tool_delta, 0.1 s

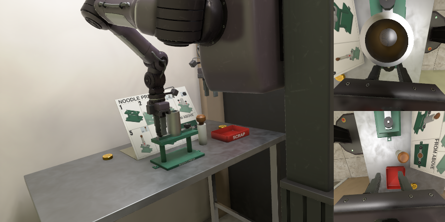R 182 173 1143, 0 100 0, -58 0 82, 44. L -55 277 985, 0 100 0, 49 0 -87, 40. Base. Camera 421, -2 20 98, 99 11 0

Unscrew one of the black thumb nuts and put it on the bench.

R500500500 L500500500500500556500 B500500500
